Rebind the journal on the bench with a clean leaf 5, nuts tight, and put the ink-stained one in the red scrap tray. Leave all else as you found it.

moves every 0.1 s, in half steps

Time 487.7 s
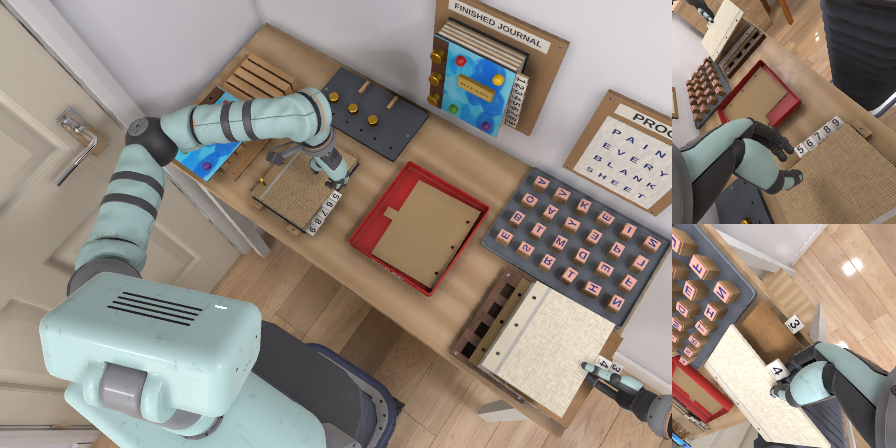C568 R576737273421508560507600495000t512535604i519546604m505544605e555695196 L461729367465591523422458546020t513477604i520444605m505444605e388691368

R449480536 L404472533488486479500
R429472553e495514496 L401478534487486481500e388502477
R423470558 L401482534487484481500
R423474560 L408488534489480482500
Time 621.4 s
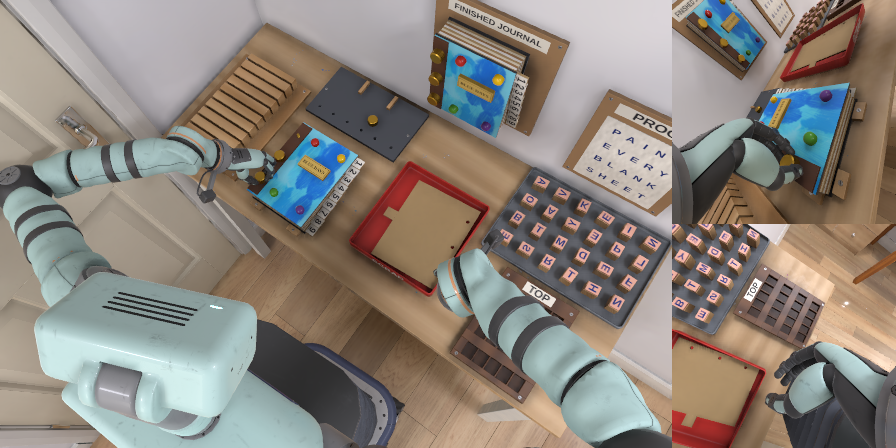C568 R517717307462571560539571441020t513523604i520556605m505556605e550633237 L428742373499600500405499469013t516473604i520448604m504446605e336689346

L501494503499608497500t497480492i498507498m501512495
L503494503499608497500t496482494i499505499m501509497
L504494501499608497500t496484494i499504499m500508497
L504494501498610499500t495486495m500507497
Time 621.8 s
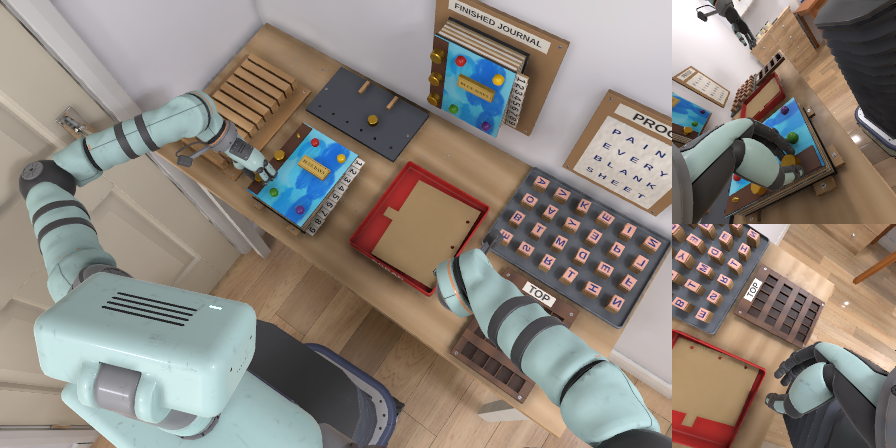C568 R517717307462571560539571441020t513523604i520556605m505556605e550633237 L428742373500600500408500539015t516474604i520447605m505445605e343695351

L504496499498612499500t495488496i499503499m500506498
L505494497498606499500t495491497i499503499m500505498
L507494498500570500500t498496499i500501500m500502499
L507494498500528500500t501500500i500499500m500499500
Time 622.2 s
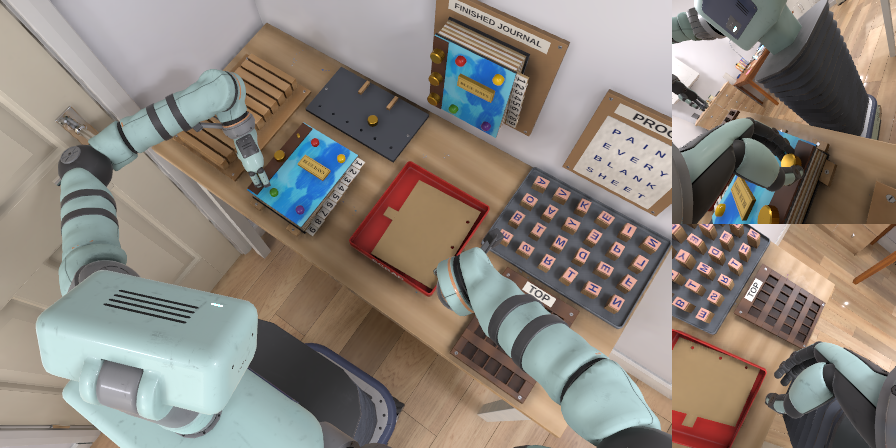C568 R517717307462571559539571441020t513523604i520556605m505556605e550633237 L428742374500600500456500590016t517475604i520446605m506445605e358698359

Lt500501500m500499500
Lt499501500i500499500m500498500
L503496497t498502500i500498500m500497500
Lt498502500i500497500m500497500
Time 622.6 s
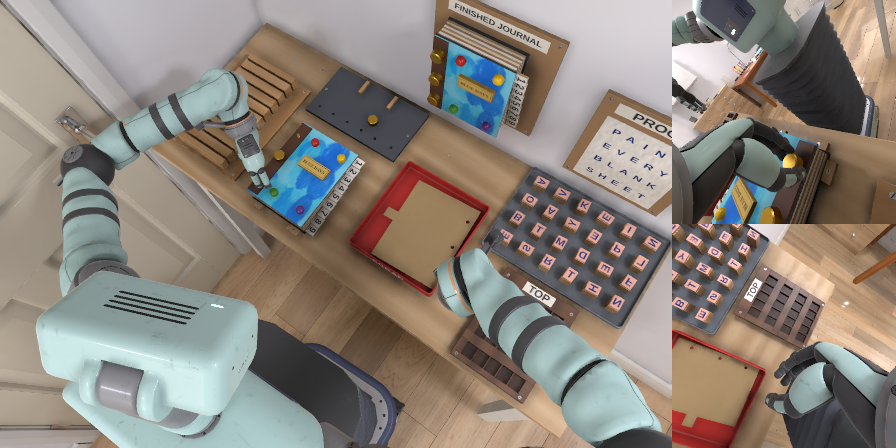C568 R517717307462571560539571441020t513523604i520556605m505556605e550633237 L428741374500600499457501590022t518478605i520444605m506442605e359698360

Lt498502500i500497500
L501496498500496500500t498501499i500499500
L499496497500460500500t498501499
L497496495500416500500t499500500i500501500
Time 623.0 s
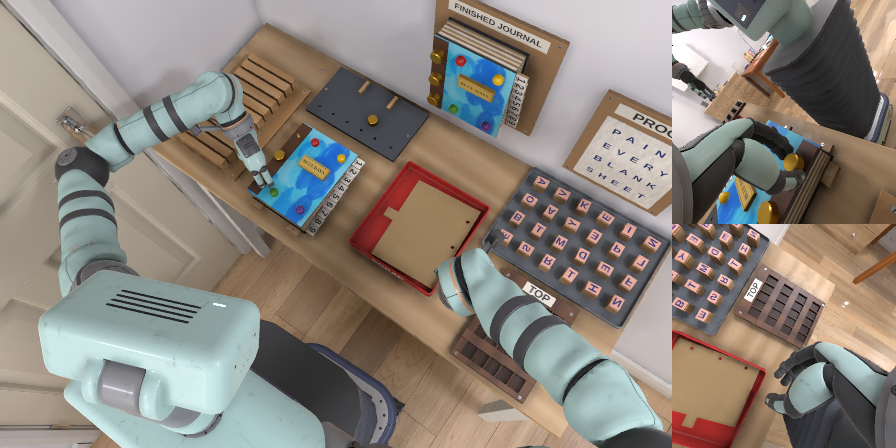C568 R517717307462571559539571441020t513523604i520556605m505556605e550633237 L428741374500600499439501579025t515480604i520442605m506441605e356698358

L497496495500396500500
L497496497500392500500t501499500e426484456
L498498499500390500500
L500498500500390500500t499501500i500499500
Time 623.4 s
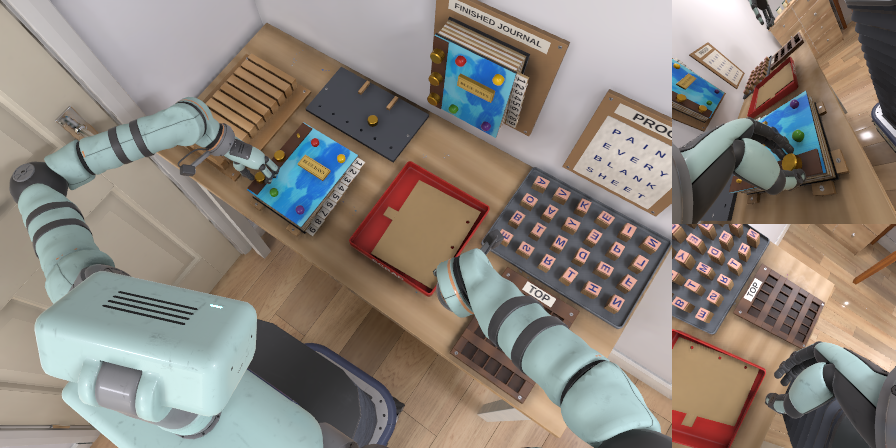C568 R517717307462571560539571441020t513523604i520556605m505556605e550633237 L428741374499600499400499508024t516479604i520443605m506441605e340693349

L501498496503394499500t498501500
L502498494503396499500t497501500i500498500
L501496496501394498500e504522499
L501496498500392500500
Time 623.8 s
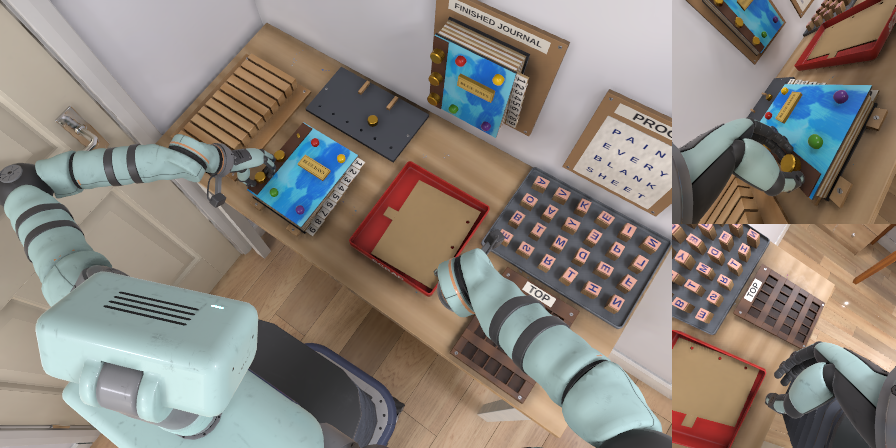C568 R517717307462571560539571441020t513523604i520556605m505556605e550633237 L428742373500600499425499434026t513480604i520441605m506441605e337689347

L500496500501390498500
L500496500503390499500t499500500i500501500m500501500
L500498500501388503500t500496500i500504500m500505500
L501496498501396503500
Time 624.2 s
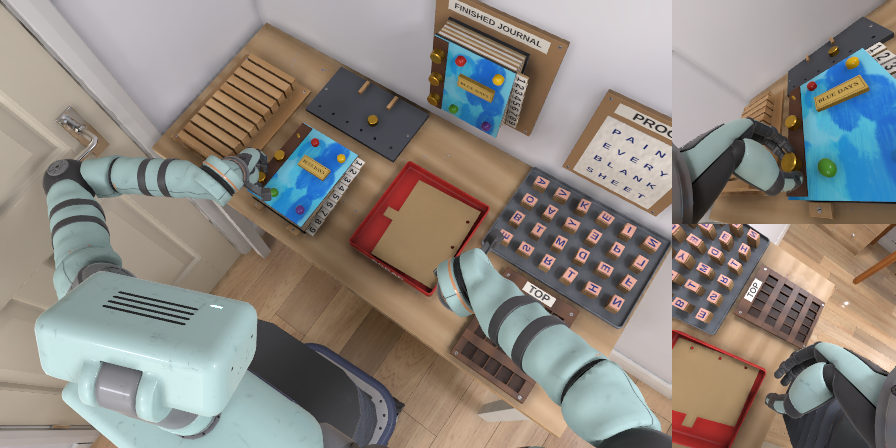C568 R517717307462571560539571441020t513523604i520556605m505556605e550633237 L428742373501600499499499400022t513478604i520443605m506443605e350700354

L503494499503466503500i500504500m500505500
L501496498501554503500i499501500m500502499
L495498496499598502500t502481494i498508498m499509496
L497496497500610500500t503467484i498515494m499516492
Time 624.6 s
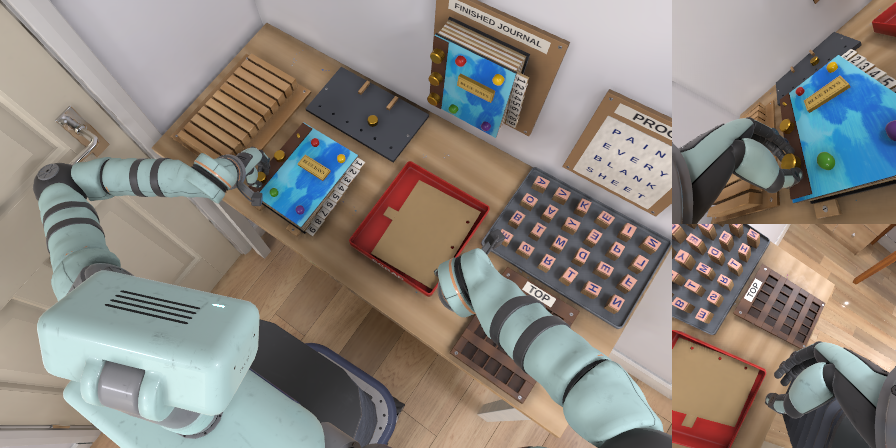C568 R517717307462571560539571441020t513523604i520556605m505556605e550633237 L428742373500600499461499408016t514474604i520446605m505445605e346700352

L499496497500610500500t503465482i498518493m499518491
L501496498501610498500t502468484m499519491
L502496501501610498500t502471486i497516494m499518492e478462489
L501496503501608498500t502473488i497513496m500516493
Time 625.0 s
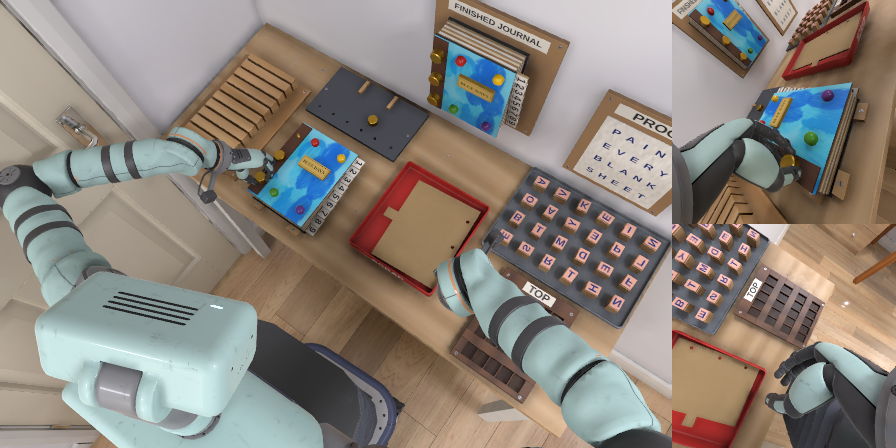C568 R517717307462571560539571441020t513523604i520556605m505556605e550633237 L428742373499600500406499467013t514474604i521448604m502447605e336689346

L501496503499608497500t501477490i497509497m503512495
L501496503499608497500t499481493i498507498m503510496
L502496501498610499500t498486495i498506498m502508497
L504496499498610499500t497489496i499505498m501506497
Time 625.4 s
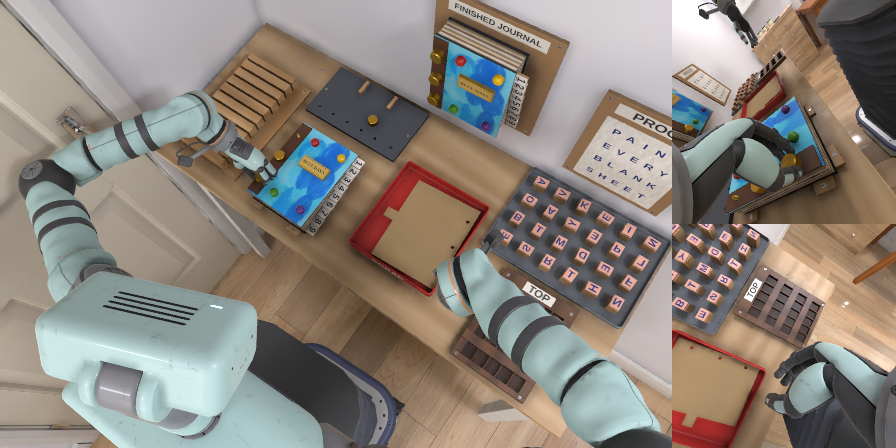C568 R517717307462571560539571441020t513523604i520556605m505556605e550633237 L428742374500600500412500547015t515475604i520447605m505446605e343694351

L505496497498610499500t496491497i499504499m500505498
L503494497500608500500t497492498i499503499
L503494497500574500500t499496500i500501500m500502500
Lt501500500i500499500m500500501
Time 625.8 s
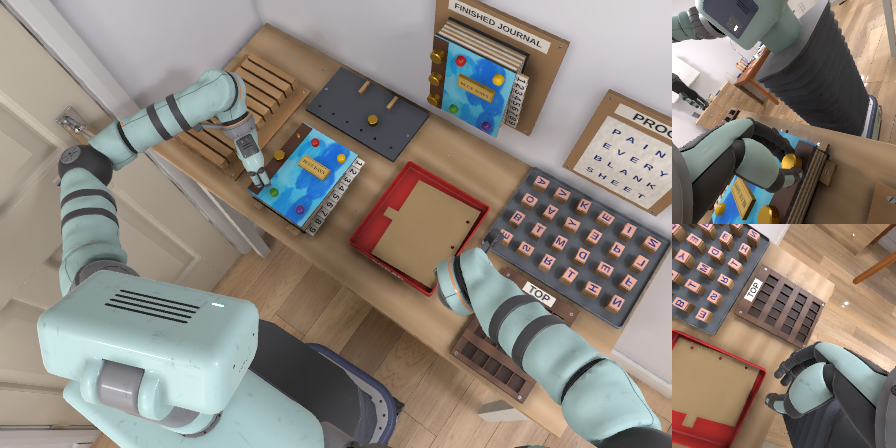C568 R517717307462571559539571441020t513523604i520556605m505556605e550633237 L428742374500600499456501590017t515476604i521446605m505446605e358698359

L503496497500472500500t501500500i500499500m500499500
L501496496500422500500t500501500i500498500m500498500
L499496496500398500500t499501499i500498500m500497499
L499496497500392500500t500502499i500497500m500496500
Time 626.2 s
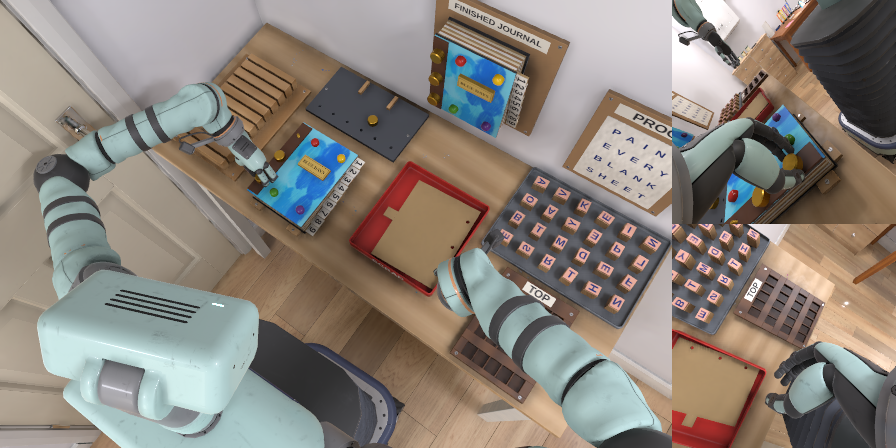C568 R517717307462571560539571441020t513523604i520556605m505556605e550633237 L428742374499600500419500559022t515478605i521444605m505444605e348696354

L499496497501390498500e435474459
L501496498501390498500
L501496496501394498500t499501500
L500498494500396500500
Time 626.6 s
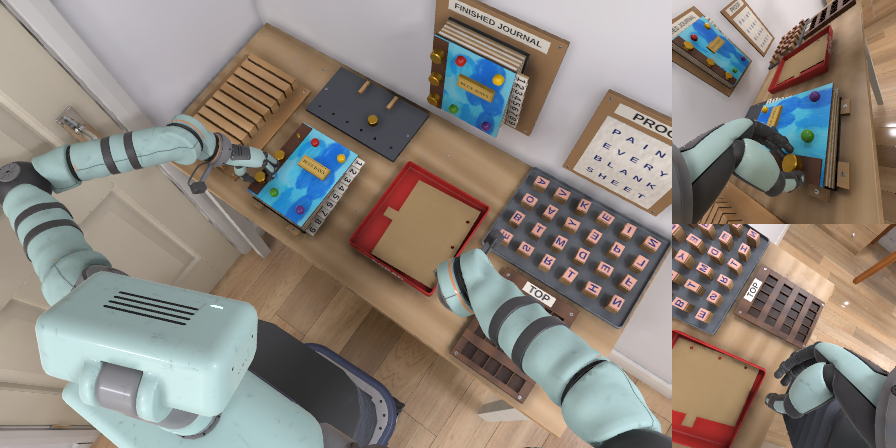C568 R517717307462571560539571441020t513523604i520556605m505556605e550633237 L428742373499600500404499470026t514480604i521442605m505441605e337688347

L501498496500396500500t498500501i500499500
L501498498501392498500
L500496500503390499500
L499496502502390501500i499501500m500501500
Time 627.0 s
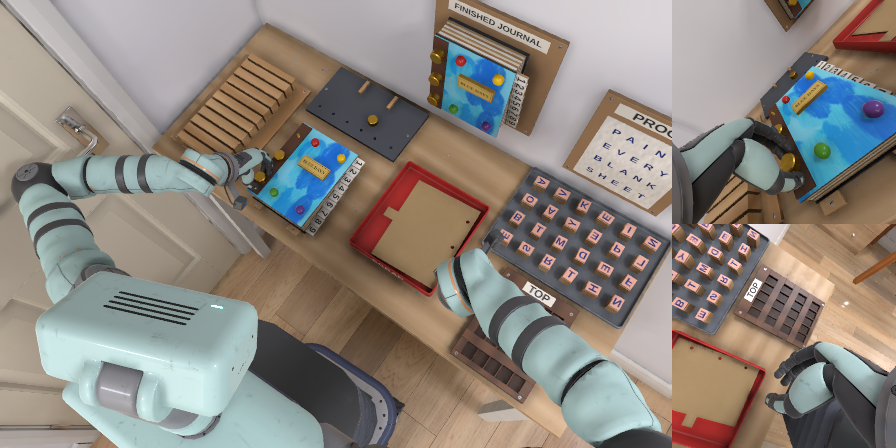C568 R517717307462571560539571441020t513523604i520556605m505556605e550633237 L428742373501600499457499410026t513480605i521441605m505441605e340694349

L500496500502388501500t500494500i499505500m500505500
L503496499501390503500
L502494501503426503500i500505500m500505500
L502494501503470503500t500495499i500502500m500502499
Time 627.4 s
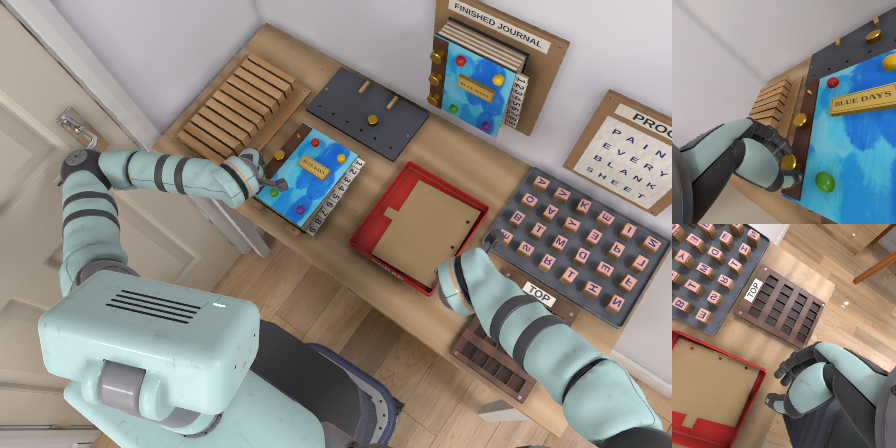C568 R517717307462571559539571441020t513523604i520556605m505556605e550633237 L428742374501600501520501402019t512477605i520445605m505445606e357700358

Lt502485495i499505498m500507497
Lt504478491i499508497m500510495
Lt503482493i499507497m500509496
Lt503480493i499509497m500511496
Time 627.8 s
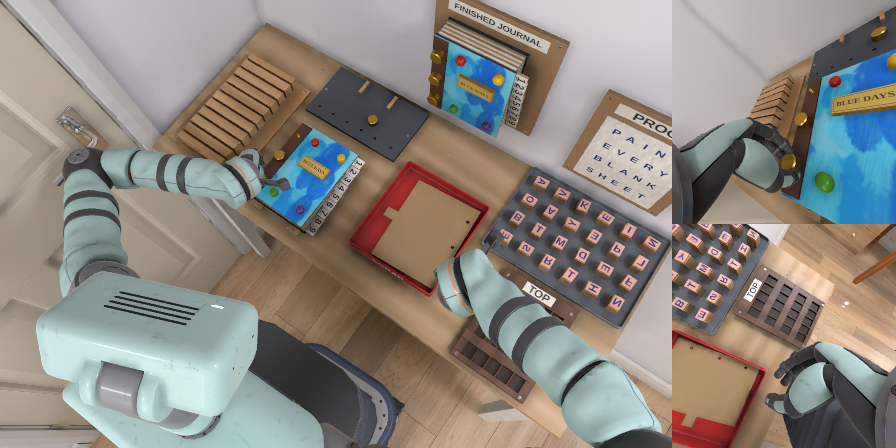C568 R517717307462571560539571441020t513523604i520556605m505556605e550633237 L428742373500600501521501402016t513475604i520446605m505445605e359700359

L501496498500514500500t503478492i498510497m499512495
L499496497498554499500t503477491
L499496497498592499500t503478492
L499496497502608501500t502480493i499509497m500510496
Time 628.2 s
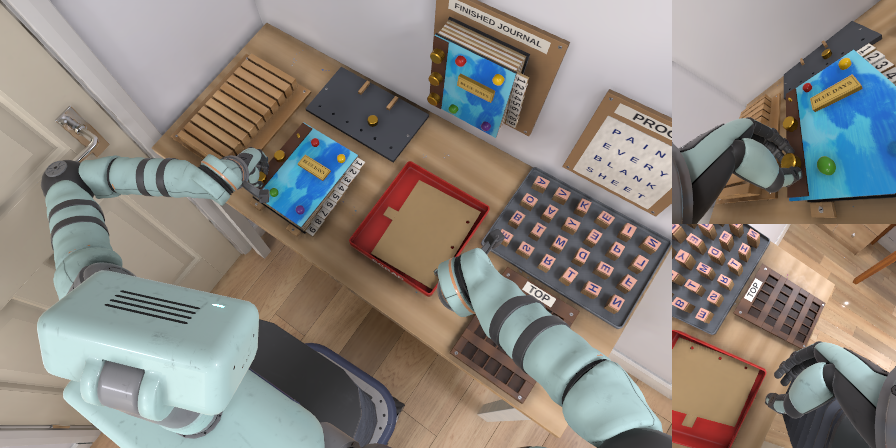C568 R517717307462571560539571441020t513523604i520556605m505556605e550633237 L428742373500600499473499404015t514474604i519446605m504446605e349701353

L501496498503610499500t501481494i499509498
L501496498501610498500t500483494i499508498m501509497e443448467
L501496498500612500500m501508497
L501496498500610500500t500485495i499507498m501507497
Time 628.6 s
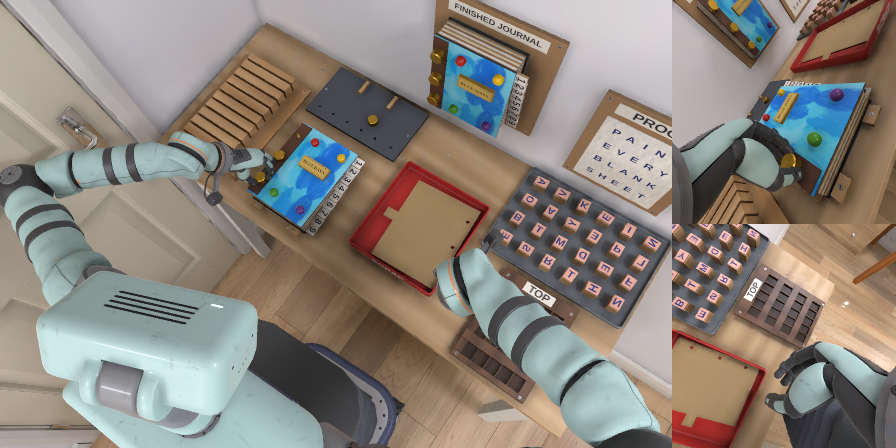C568 R517717307462571560539571441020t513523604i520556605m505556605e550633237 L428742373499600500410499456016t514474604i520446605m505446605e336690347

L503496499499608497500t500487496i499506498e508502507
L503496499499608497500m500507497
L503496499501608498500t500487496i499505499m500506498
L503496497501610498500
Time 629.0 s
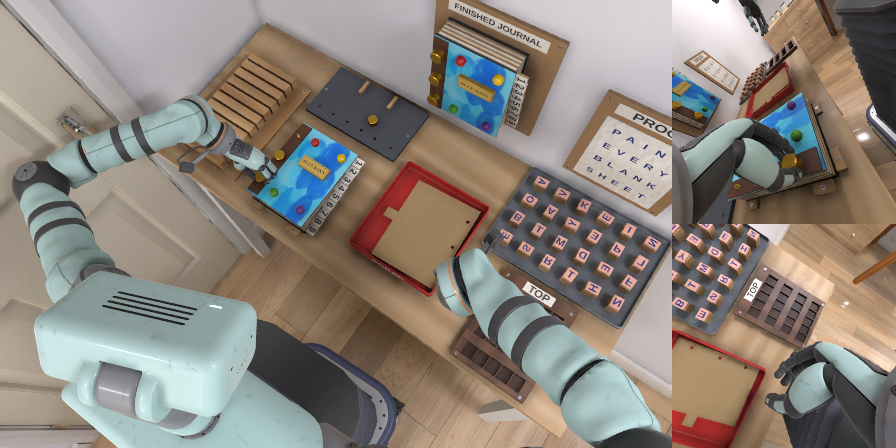C568 R517717307462571560539571441020t513523604i520556605m505556605e550633237 L428742374500600500406500535016t514475604i520446605m505446605e341693350

L503496497500610500500t499486496
L501496496500610500500
L501494496500598500500t499491498i500504499m500504499
L503496497501558503500t500498500i500501500m500501500
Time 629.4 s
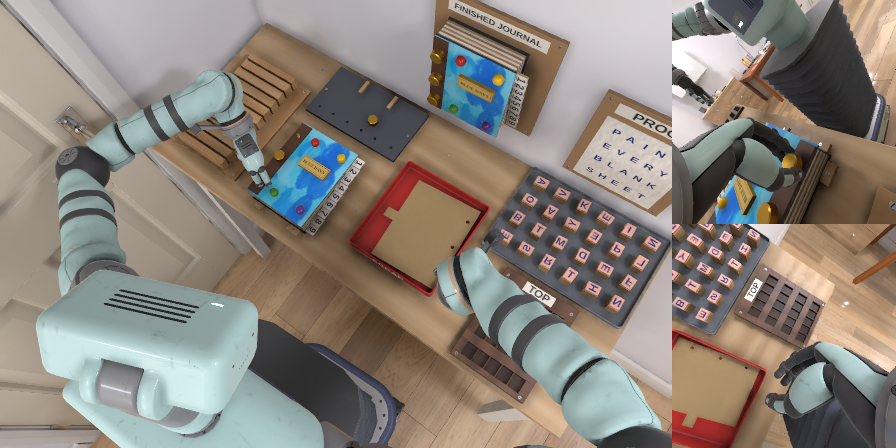C568 R517717307462571559539571441020t513523604i520556605m505556605e550633237 L428742374501600499454502589017t514476605i520446606m506446606e356698358

L501496496501508503500t500501500i500499500m500499500
L499496496501450503500t499501500i499499500m500498500
L499498496501408503500t499501500i499498500m500497500
L499498497502394501500t500501500i500497500m500497500
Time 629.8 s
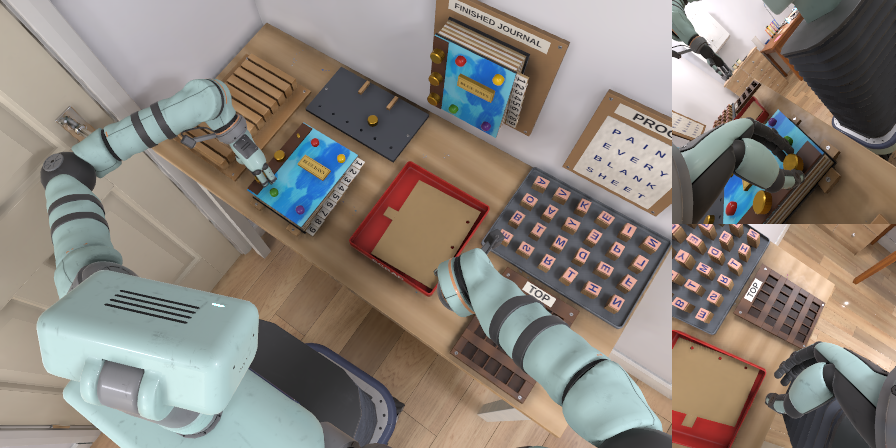C568 R517717307462571560539571441020t513523604i520556605m505556605e550633237 L428742374500600499420500560022t514479605i519444606m506444606e350697355

L499496497500392500500t501502499i500497500m500497500
L499496497500390500500e439466462
L499498496502392501500t500502500
L501498496502394501500t499501500
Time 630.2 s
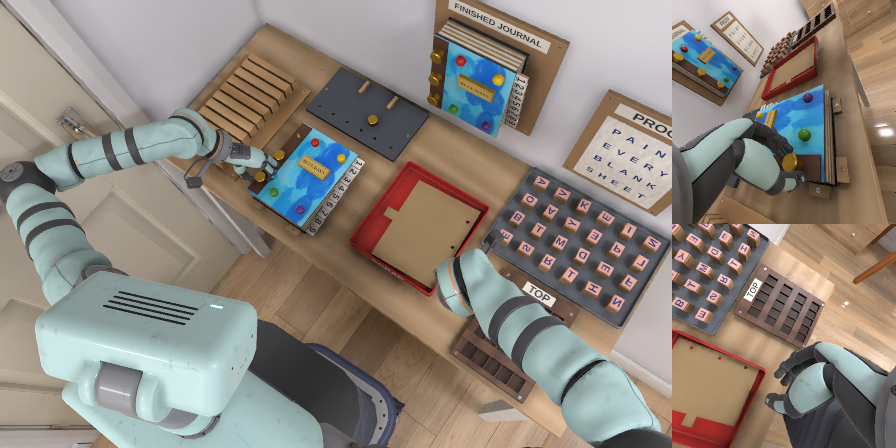C568 R517717307462571560539571441020t513523604i520556605m505556605e550633237 L428742374499600500402499482026t514481604i519441606m506441606e337689348

L502498494501396498500
L502498494501396498500t499500500
L501496498500392500500t499500500
L500494500503388499500
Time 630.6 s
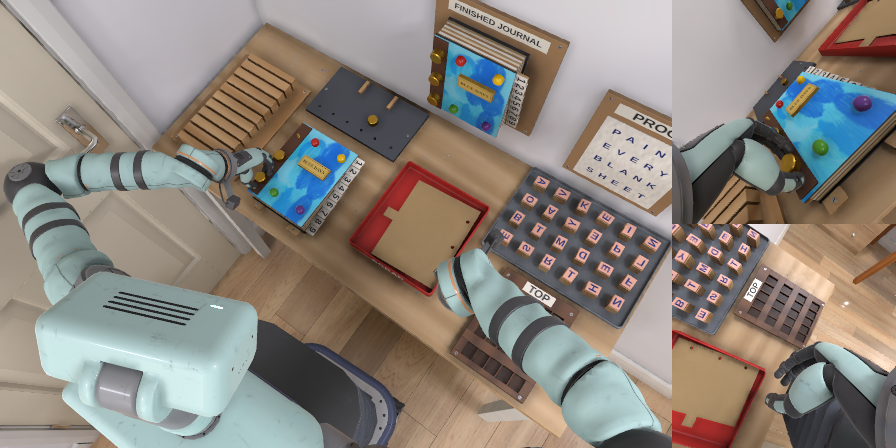C568 R517717307462571560539571441020t513523604i520556605m505556605e550633237 L428742373500600499446499416027t513481605i519441606m506441606e339691348

L500496500502388501500t499496500i501504500m500504500
L501498498501390503500t499495500i501506500m500506500
L503496499503414503500t500495500
L503494499503494503500t500496499i499503499m500502499e514518502
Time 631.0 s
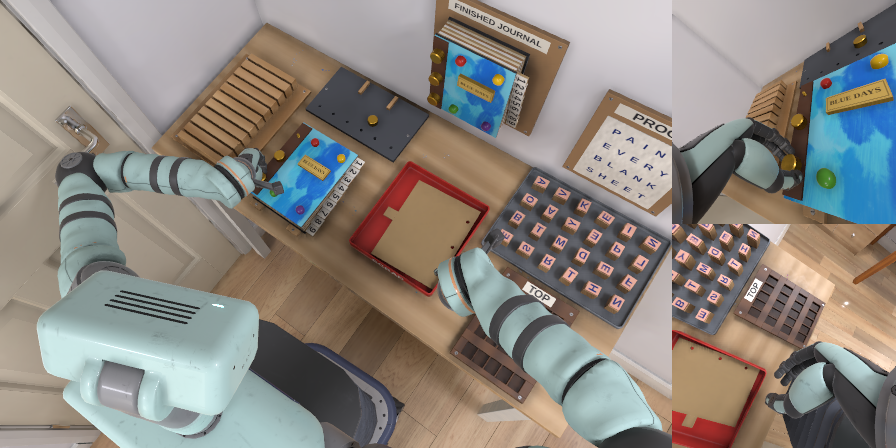C568 R517717307462571559539571441020t513523604i520556605m505556605e550633237 L428742374501600500510500400019t512477605i521446606m506445606e355700357

L499496496499570502500t502488497i499506498m499506497
L495496496500604500500t503480493i498508497m499509495
L497496497502610501500i499509497m500510496
L501496498502612501500t500482493i498510496
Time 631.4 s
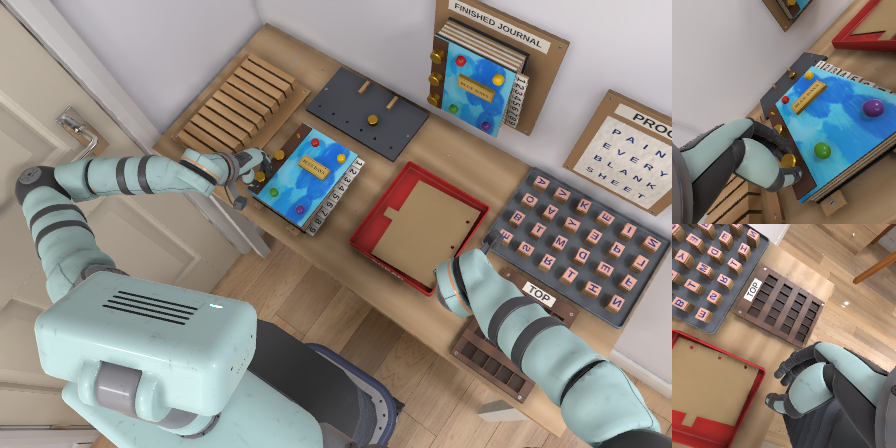C568 R517717307462571560539571441020t513523604i520556605m505556605e550633237 L428742373499600500438499422015t514474604i520446605m505445605e341696349

L501496498500610500500t499482493i498511496m500510495
L500496500499610497500
L500496500499608497500i499510497m500510496e506496506
L502494501501606498500
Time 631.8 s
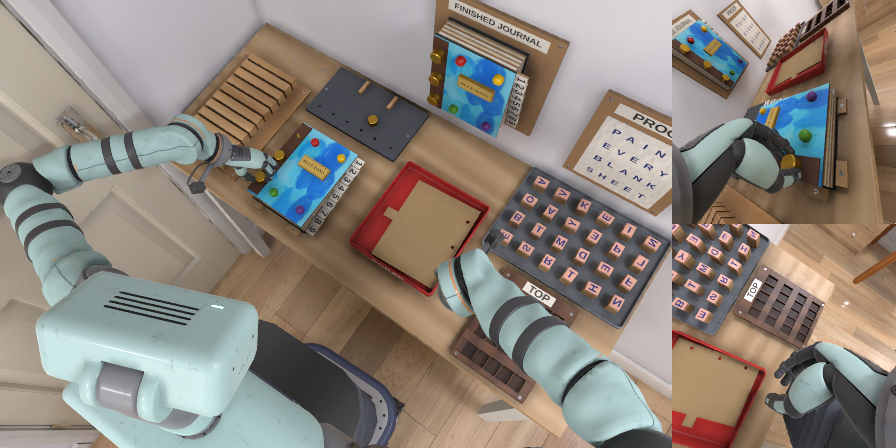C568 R517717307462571560539571441020t513523604i520556605m505556605e550633237 L428742373499600500400499493016t513475604i520447605m505446605e337688347

L502494501499608497500t501480493
L503494499498610499500
L503494499498612499500t500482493i498509497m499509496
L503494497498610499500t499483494i498508497
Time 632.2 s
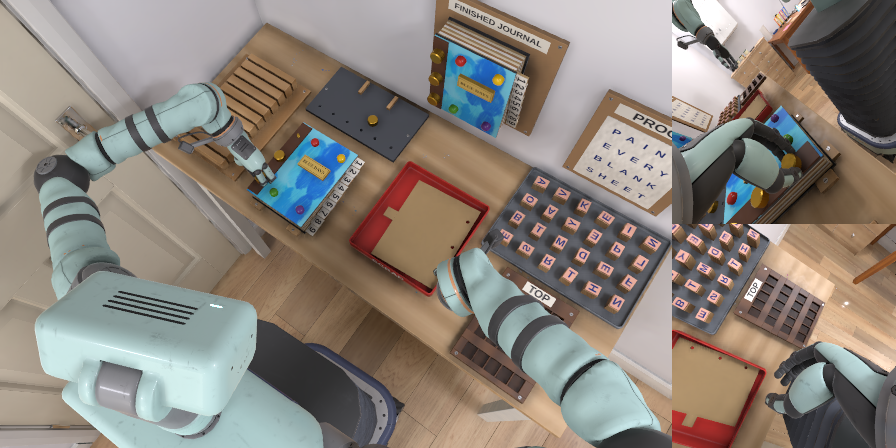C568 R517717307462571560539571441020t513523604i520556605m505556605e550633237 L428742374501600500427501569015t514475604i521447605m505446605e348696354

L503494497500600500500t499489497i498505498m500506498
L503494497500562500500t500497499i500502499m500502499
L503494497499522502500t500501500i501500500m501499500
Li500499500m500498500
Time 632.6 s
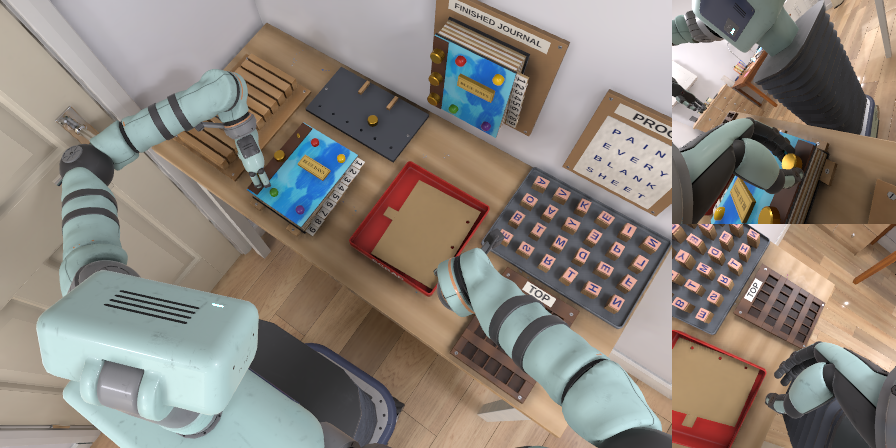C568 R517717307462571560539571441020t513523604i520556605m505556605e550633237 L428742374500600499457501590019t515477604i521446605m506445605e358698359

Lt499501500i500498500m500498500
Lt499502500i500497500m500497500
Lt499502500i500497500m500497500
Lt499502500
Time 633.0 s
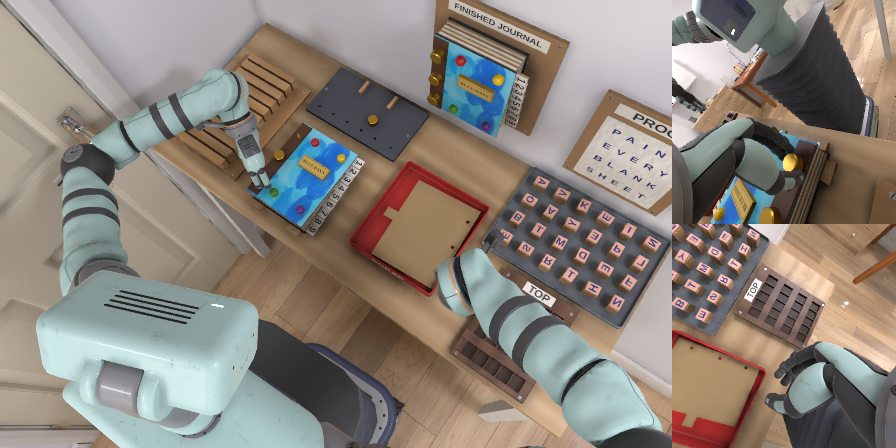C568 R517717307462571560539571441020t513523604i520556605m505556605e550633237 L428742374500600499458501591024t514479604i521443605m506442605e359697360

hold
L499496497500472500500i500499500
L499496497500426500500i499499500
L499498497500400500500
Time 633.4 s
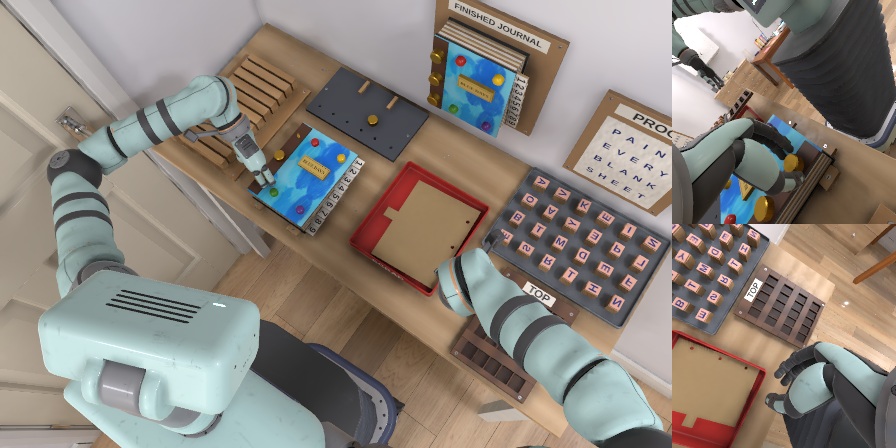C568 R517717307462571559539571441020t513523604i520556605m505556605e550633237 L428742374500600499428500569026t514480604i520442605m506441605e353697357

L499498497500392500500t499500500
L499496497501390498500
L499496497503390499500e448460467
L501498498502392501500
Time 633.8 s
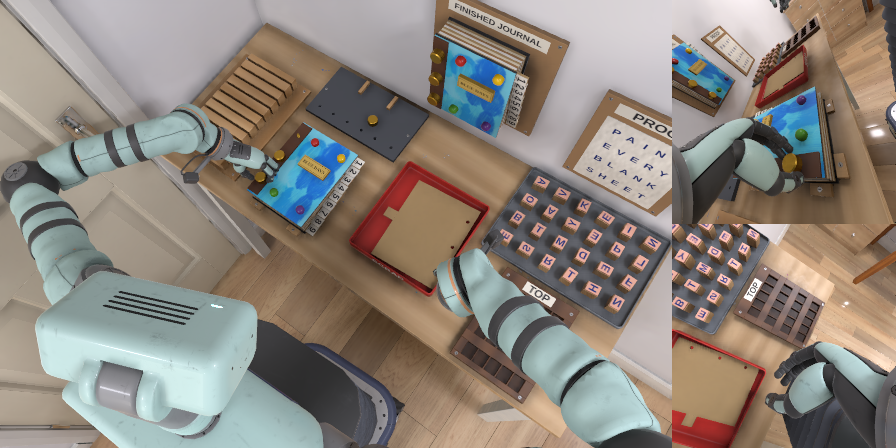C568 R517717307462571559539571441020t513523604i520556605m505556605e550633237 L428742374499600500400499493026t513480604i520441605m506441605e338690348

L501498496500396500500
L502496494501396498500e497506497
L501496496501394498500
L500496500503390499500
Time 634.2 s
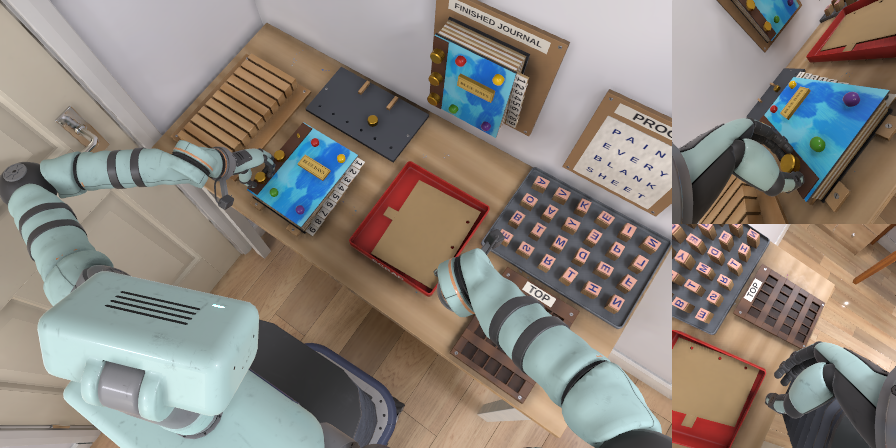C568 R517717307462571560539571441020t513523604i520556605m505556605e550633237 L428742373500600499435499424026t513480604i520441605m506441605e338690348

L500496500503390499500
L500496500502390501500t500496500i500504500m500505500
L501496498501390503500
L503496499501440503500t500496500i500504500m500505500
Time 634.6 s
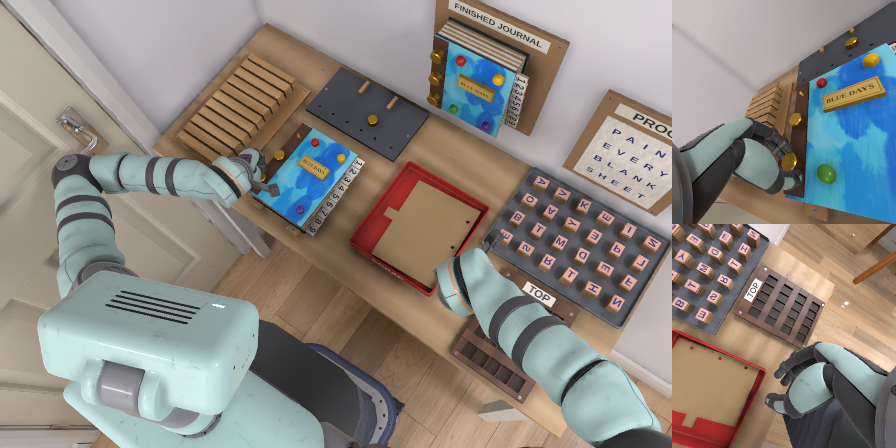C568 R517717307462571559539571441020t513523604i520556605m505556605e550633237 L428742374501600500508500400020t513477604i520444605m506444606e353700356

L503496499501530503500t500501500i500499500m500501500
L497496497499588502500t501485496i499506498m499507497
L497496497502608501500t503471488i498513495m499514493
L499498497503612499500t504465482i498518493m499519490
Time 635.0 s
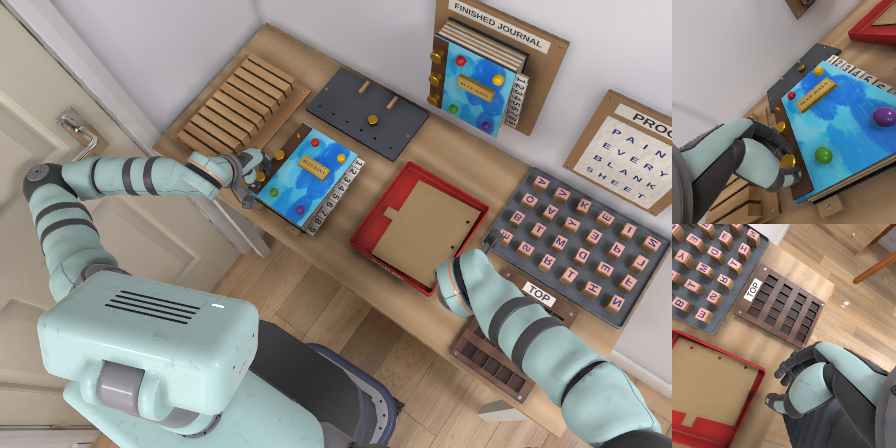C568 R517717307462571560539571441020t513523604i520556605m505556605e550633237 L428742373500600500448500414015t514473604i520446604m505445605e343697351

L501496498500612500500t503468484i498516494m499518491e451452470
L500496500498610499500t502470485
L499496502499608497500t501472487i497512496m500517492
L501496504501606498500t499476489i498510496m503514494
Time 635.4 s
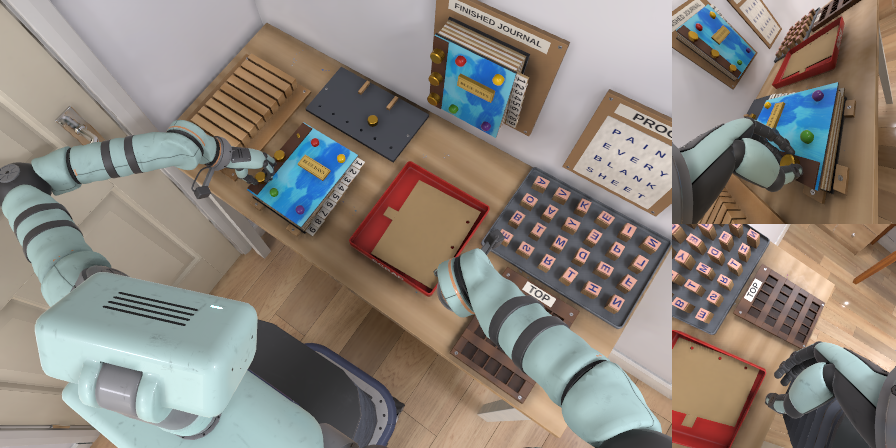C568 R517717307462571560539571441020t513523604i520556605m505556605e550633237 L428742373499600500402499481013t517473604i520448604m502447604e336688347

L501494503501608498500t497479491i498509497m503512495
L502494501499610497500t495482493i498508498m502509496
L504496499496610499500t494485495i498506499m501508497
L504496499498610499500t494487496i499505499m501507497
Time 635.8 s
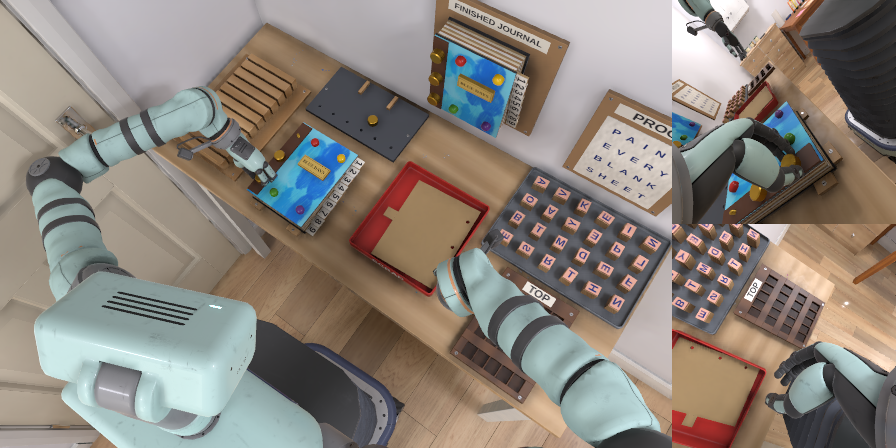C568 R517717307462571560539571441020t513523604i520556605m505556605e550633237 L427742374500600499419500559015t515474604i520447605m505446605e346695353

L505494497500610500500t494489496m500506497
L505494497500586500500t498494498i500502499m500503499
L505494497498542499500t502499500i499500500m500501500
L503494497500488500500t502500500i499499500m500499500
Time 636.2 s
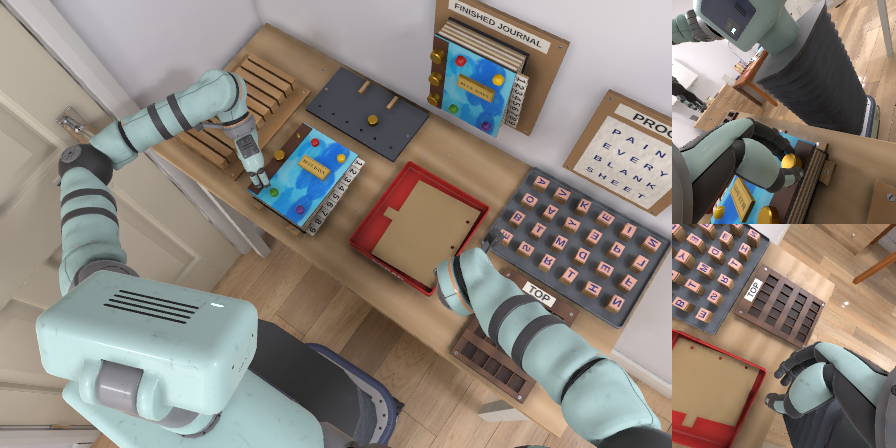C568 R517717307462571559539571441020t513523604i520556605m505556605e550633237 L428742374500600499455501589018t516476604i520446605m505445605e358697359

L503496497500434500500t500501500i499498500m500499500
L501496496500402500500t499501500i500498500m500498500
L499496496500394500500t500501500i500498500m500497500
L499496497500392500500t501502500i500497500e435474461
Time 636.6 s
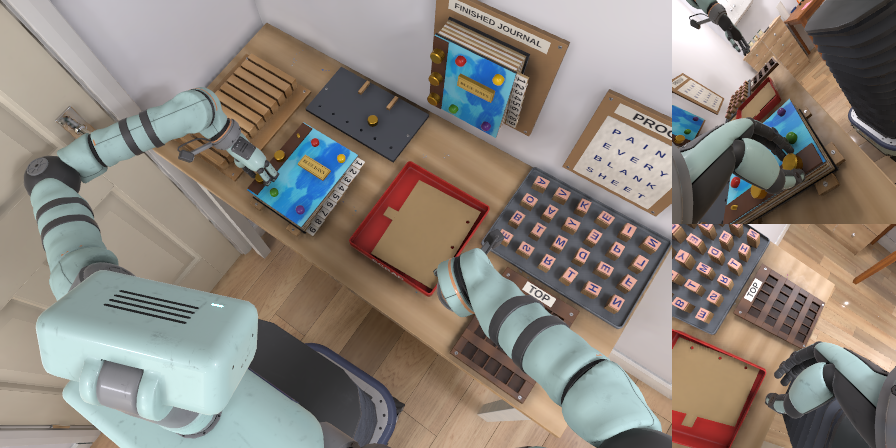C568 R517717307462571560539571441020t513523604i520556605m505556605e550633237 L428742374499600500407499537022t515478604i520444605m505442605e345694353

L501496498501390498500t501502499i500499500
L501498498501392498500t499502500i500499500m500499500
L502498494498396499500t498501500i500499500
L502498494500396500500t497501500e497506497
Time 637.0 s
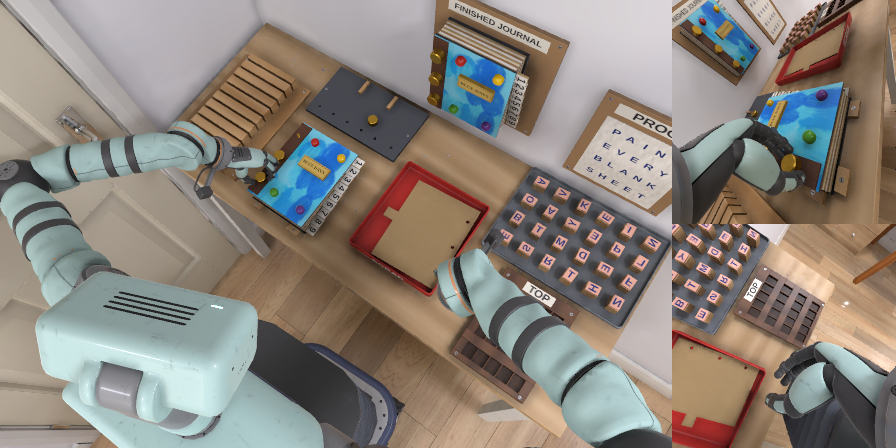C568 R517717307462571560539571441020t513523604i520556605m505556605e550633237 L428742373499600499409499458026t515480604i520442605m505441605e337686347

L501496498503392499500t498500500
L500496500503390499500
L500496500503390499500
L500496500502388501500t499496500i500504500m500505500
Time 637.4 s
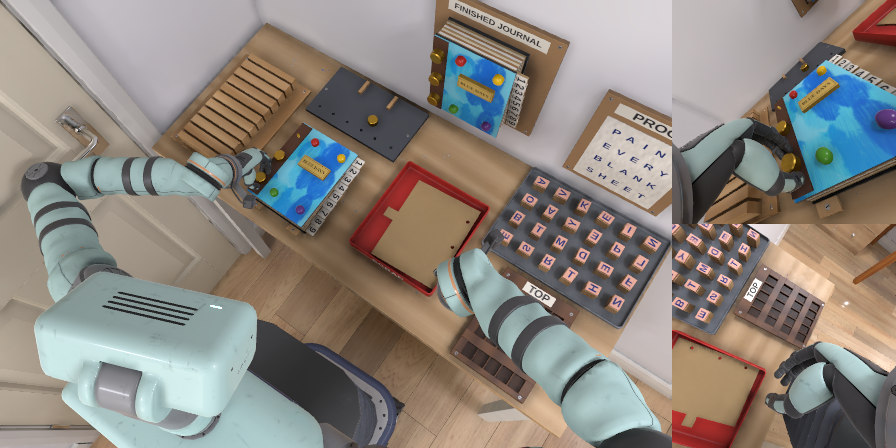C568 R517717307462571560539571441020t513523604i520556605m505556605e550633237 L428742373501600499471500404026t513480604i520442605m505441605e343696351

L500496500501390503500
L503494499503414503500t500496500i500505500m500505500
L503494499503458503500t500498500i500501500m500501499
L499496497501488503500t501488497i499505498m500507497
